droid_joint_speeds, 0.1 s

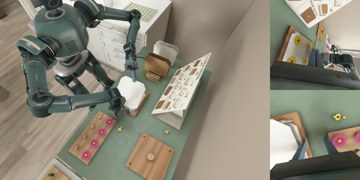R joints 95 39 -115 92 -87 69 -125, 490 -202 876, 0 0 -100, -5 -100 0, 58. L joints 71 42 -87 114 36 -30 110, 500 -8 980, 53 -71 -46, -3 -56 83, 1. Torso joints 404. Base. Camera 739 -449 1680, -25 46 -85, 89 46 -1

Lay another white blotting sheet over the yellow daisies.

[0.00, 0.00, 0.00, 0.00, 0.00, 0.00, 0.00, 0.47, -0.03, -0.04, 0.02, -0.02, -0.03, -0.01, 0.01, 1.00, 0.000, 0.000, 0.000, 0.00]
